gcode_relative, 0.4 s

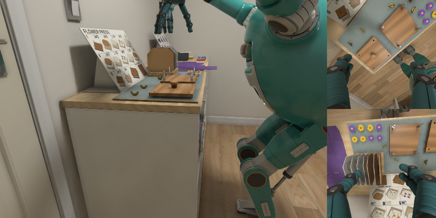R 522 -162 1053, -1 -1 -100, 0 100 -1, 86, tips 0 -55 146, 12 48 147, -12 48 147. L 443 111 1045, 1 -4 -100, -72 -69 1, 126, tips 0 75 145, 12 -74 147, -12 -74 147. Base. Camera 295 923 1016, 23 -91 -34, -97 -23 -4

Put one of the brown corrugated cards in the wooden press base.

T1 G91 G1 X46.2 Y0.8 Z-39.7 A-0.2 B0.1 C0.5 S55.4
T1 M100 (thumb) 0.0 10.7 0.1
T1 M100 (index) 0.0 -14.2 0.0
T1 M100 (middle) 0.0 -14.2 0.0
T2 G91 G1 X-29.3 Y-87.8 Z-10.6 A-11.1 B-8.7 C-29.2 S126.1
